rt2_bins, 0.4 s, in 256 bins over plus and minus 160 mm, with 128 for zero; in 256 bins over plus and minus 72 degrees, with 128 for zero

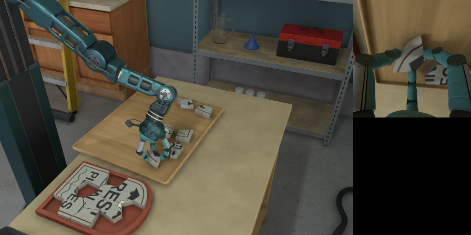R 556 -11 39, 0 0 -100, 42 91 0, 46, tips 0 -32 152, 27 15 152, -27 15 152. Base. Camera 1062 -829 899, -36 72 -59, 90 44 -2

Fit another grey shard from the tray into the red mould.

0 151 120 198 128 119 126 202 128 128 128 128 128 128 128 128 128 128 128 128
